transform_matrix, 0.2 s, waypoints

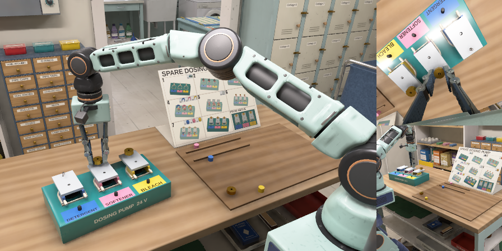R 586 376 124, 0 0 -100, 23 97 0, 26. Base. Camera -208 512 635, 78 -43 -46, -47 -88 3
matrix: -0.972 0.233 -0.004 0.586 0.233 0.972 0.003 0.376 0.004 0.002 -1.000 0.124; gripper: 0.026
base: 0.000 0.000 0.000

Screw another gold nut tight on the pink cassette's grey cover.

matrix: -0.725 0.688 -0.002 0.587 0.688 0.725 0.005 0.377 0.004 0.002 -1.000 0.122; gripper: 0.016
